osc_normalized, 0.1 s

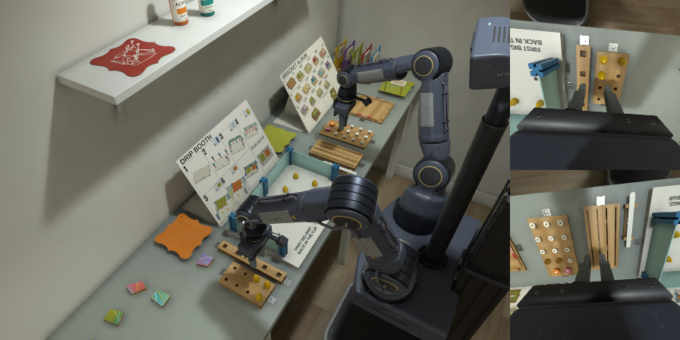R 447 -370 132, 0 1 -100, 0 100 1, 16. L 416 319 98, 0 -1 -100, 1 100 -1, 34. Base. Camera 12 834 1097, 43 -58 -69, -83 -55 -6

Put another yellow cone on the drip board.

[0.001, 0.002, 0.000, 0.000, 0.000, 0.000, 0.71, 0.004, 0.024, -0.055, 0.000, 0.000, 0.000, 0.37, 0.000, 0.000, 0.000]
